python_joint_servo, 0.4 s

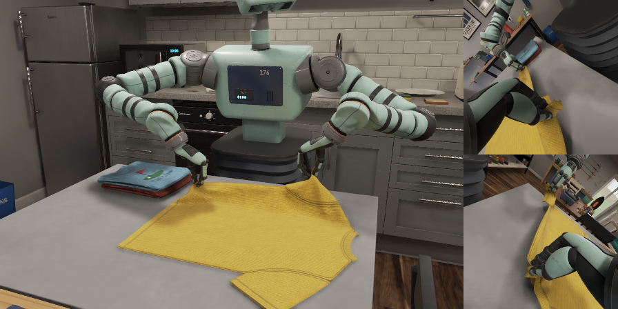R joints 70 56 -72 111 107 -56 0, 415 -66 852, -14 0 -99, 17 98 -3, 0, tips 11 28 105, 18 39 105, 3 42 106. L joints 22 64 -11 124 124 -95 -12, 363 237 895, -5 0 -100, -9 100 1, 0, tips 13 -30 105, 18 -42 106, 5 -43 106. Torso joints 219. Base. Camera 1370 388 1242, -90 -34 -28, -35 94 0
right.servo_j([1.224, 0.974, -1.253, 1.934, 1.865, -0.981, -0.001])
right.gripper.move(0.000)
right.move_thumb(0.011, 0.028, 0.105)
right.move_index(0.018, 0.039, 0.105)
right.move_middle(0.003, 0.042, 0.106)
left.servo_j([0.381, 1.118, -0.184, 2.161, 2.173, -1.664, -0.203])
left.gripper.move(0.000)
left.move_thumb(0.013, -0.030, 0.105)
left.move_index(0.018, -0.042, 0.106)
left.move_middle(0.005, -0.043, 0.106)
torso.move(0.219)
base.move(0.000, 0.000, 0.000)

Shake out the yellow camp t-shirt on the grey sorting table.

right.servo_j([1.267, 0.938, -1.232, 1.803, 2.051, -1.069, -0.077])
right.move_thumb(0.018, 0.069, 0.082)
right.move_index(0.014, 0.016, 0.090)
right.move_middle(0.005, 0.026, 0.097)
left.servo_j([0.595, 1.111, -0.280, 1.983, 2.272, -1.728, -0.196])
left.move_thumb(0.019, -0.069, 0.083)
left.move_index(0.014, -0.017, 0.090)
left.move_middle(0.004, -0.030, 0.098)
